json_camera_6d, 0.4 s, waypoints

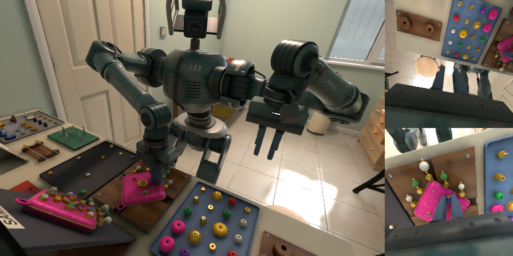R -108 154 568, -7 89 46, 88 27 -39, 13. L 170 56 439, -8 88 47, -89 -28 37, 20. Base. Camera 451, 7 -88 -46
{"right": {"position": [-0.108, 0.154, 0.568], "rotation": [0.469, -0.372, 0.801, 0.880, 0.273, -0.388], "gripper": 0.013}, "left": {"position": [0.170, 0.056, 0.439], "rotation": [-0.456, 0.386, -0.802, -0.886, -0.278, 0.370], "gripper": 0.020}, "base": [0.000, 0.000, 0.000]}

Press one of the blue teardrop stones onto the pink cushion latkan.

{"right": {"position": [-0.110, 0.170, 0.577], "rotation": [0.469, -0.373, 0.801, 0.880, 0.274, -0.387], "gripper": 0.000}, "left": {"position": [0.169, 0.057, 0.439], "rotation": [-0.456, 0.387, -0.801, -0.886, -0.278, 0.370], "gripper": 0.020}, "base": [0.000, 0.000, 0.000]}
